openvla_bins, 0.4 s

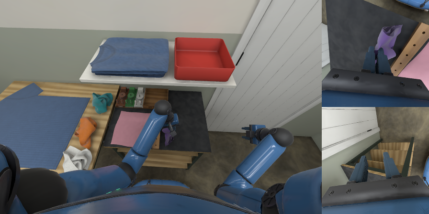R 480 148 735, 3 12 99, -4 99 -12, 38. L 68 125 745, 27 54 80, -96 22 17, 9. Head 3 54. Camera 794, 0 -58 -81

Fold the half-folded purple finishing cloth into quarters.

128 128 128 128 128 128 104 118 109 116 133 127 78 19 128 128
